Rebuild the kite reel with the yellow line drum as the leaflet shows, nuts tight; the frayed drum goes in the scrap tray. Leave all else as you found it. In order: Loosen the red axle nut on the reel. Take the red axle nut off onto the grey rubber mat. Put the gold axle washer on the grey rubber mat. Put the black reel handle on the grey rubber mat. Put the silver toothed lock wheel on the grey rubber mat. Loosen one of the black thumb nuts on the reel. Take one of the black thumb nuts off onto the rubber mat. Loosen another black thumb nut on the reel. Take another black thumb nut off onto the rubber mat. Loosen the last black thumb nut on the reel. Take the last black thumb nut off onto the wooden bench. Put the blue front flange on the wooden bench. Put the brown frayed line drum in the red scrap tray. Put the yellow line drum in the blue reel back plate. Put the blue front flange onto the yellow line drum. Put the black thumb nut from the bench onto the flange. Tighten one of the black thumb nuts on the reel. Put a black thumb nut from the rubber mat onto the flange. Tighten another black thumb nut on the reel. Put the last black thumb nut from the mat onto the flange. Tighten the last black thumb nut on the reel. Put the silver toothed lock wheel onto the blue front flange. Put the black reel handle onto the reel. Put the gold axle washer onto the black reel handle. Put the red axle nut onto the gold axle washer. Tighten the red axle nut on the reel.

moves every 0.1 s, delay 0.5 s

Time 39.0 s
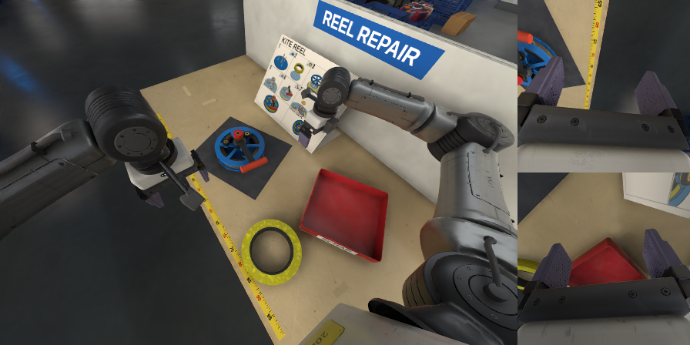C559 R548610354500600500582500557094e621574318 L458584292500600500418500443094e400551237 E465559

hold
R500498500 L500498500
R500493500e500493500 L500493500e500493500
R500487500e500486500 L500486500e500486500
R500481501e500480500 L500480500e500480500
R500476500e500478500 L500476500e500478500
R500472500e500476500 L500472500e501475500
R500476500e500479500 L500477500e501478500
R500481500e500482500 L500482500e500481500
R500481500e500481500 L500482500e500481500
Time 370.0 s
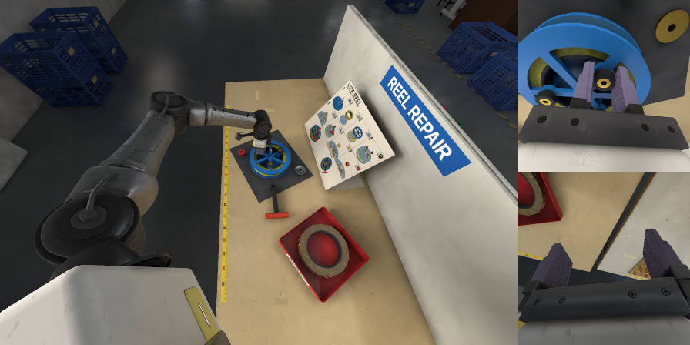C560 R599597201500600500561500421094e593559120 L503670376500600500525500597025e433590351 E552560

L500500500500561500500
L500500500500560500500
L500500500500556500500
L500500500500536500500
L500500500500514500500
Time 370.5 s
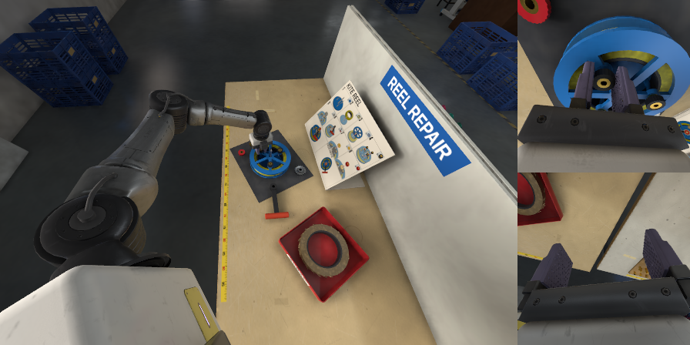C560 R599597201500600500561500421094e593559120 L503670376500600500599500512025e434589351 E552560

hold
hold
L500500500500500500510
hold
hold
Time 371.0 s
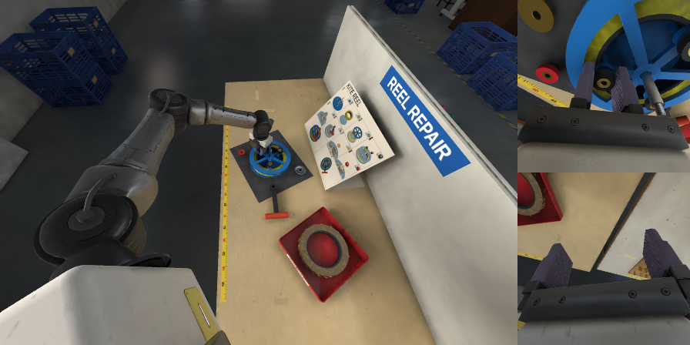C560 R599597201500600500561500421094e593559120 L503670376500600500575500434025e434588351 E552560

hold
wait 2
L500500500500496500500
L500500500500476500500
L500500500500454500500e502499501
L500500500500442500500
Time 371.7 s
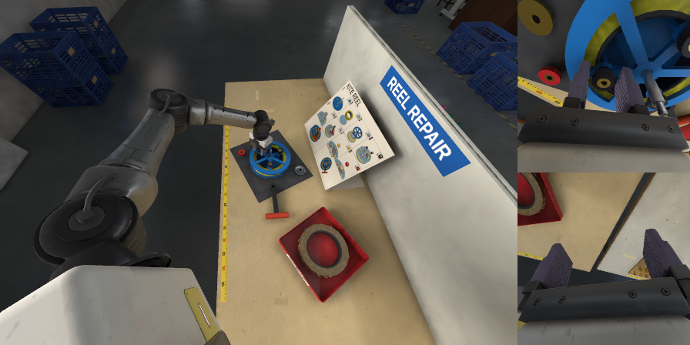C560 R599597201500600500561500421094e593559120 L503670376500600500574500432035e434588351 E552560

L501499500500440500500
L500500500500440500500
L500500500500440500500
L499501500500440500500e500500500
L500500500500440500500
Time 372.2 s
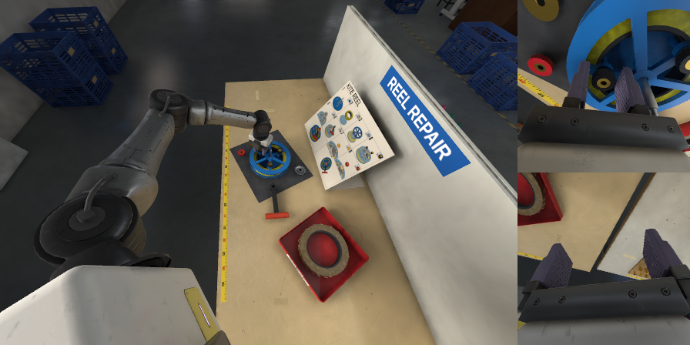C560 R599597201500600500561500421094e593559120 L503670376500600500592500460035e434588351 E552560

L500500500500440500500
L500500499500439500500
L500500499500439500500e500501500
L500500500500440500500
L500500501500440500500
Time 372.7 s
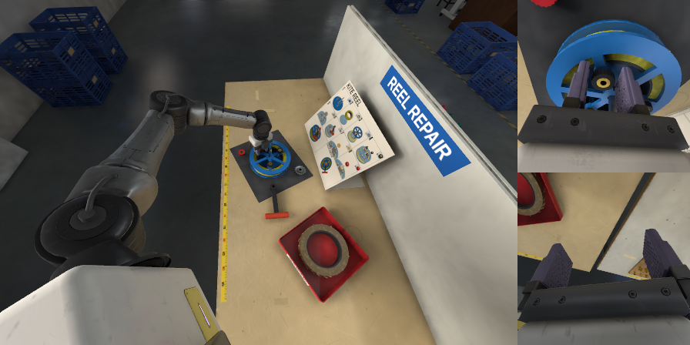C560 R599597201500600500561500421094e593559120 L503670376500600500571500570035e433589351 E552560

L500500500500440500500
L500500500500440500500e501500500
L500500500500440500500
L500500500500440500500
L500500500500440500500
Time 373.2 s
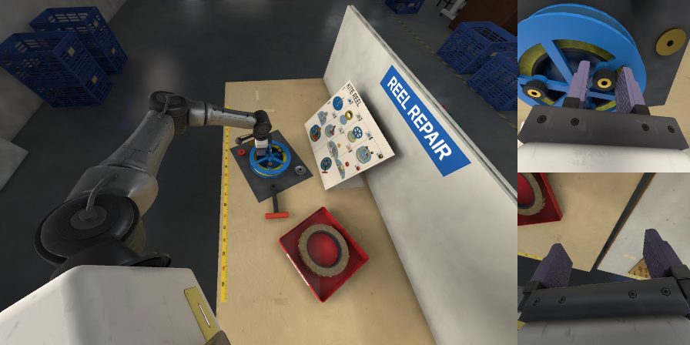C560 R599597201500600500561500421094e593559120 L503670376500600500481500598035e433590351 E552560

L500500500500440500500e500501500
L500500500500440500500
L500500500500440499500
L500500500500440500500
L500500500500440500500e500501500
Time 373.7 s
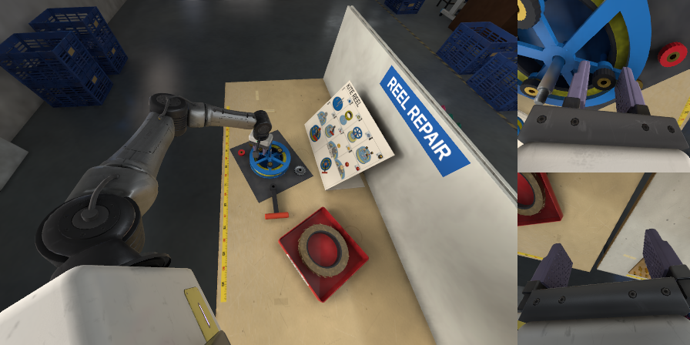C560 R599597201500600500561500421094e593559120 L503670376500600500402500519035e432592350 E552560

L500500500500444500500
L500500500500463500500
hold
hold
hold
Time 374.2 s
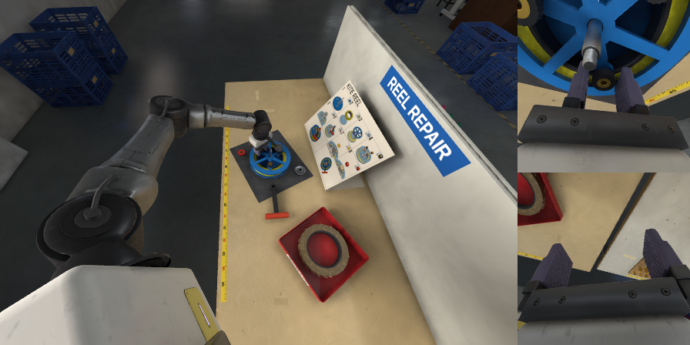C560 R599597200500600500561500421094e593559120 L503670376500600500429500429035e432593350 E552560

L500500500500500500464
hold
hold
hold
hold
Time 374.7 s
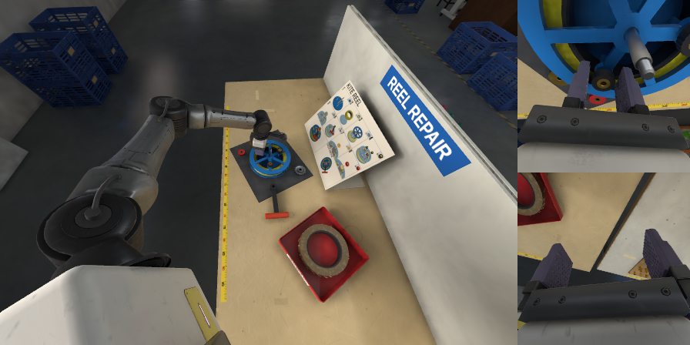C560 R599597201500600500561500421094e593559120 L503670376500600500476500403035e432593350 E552560

hold
L500500500500504500500
L500500500500525500500
L500500500500547500500
L500500500500559500500e501495501
L500500500500562500500
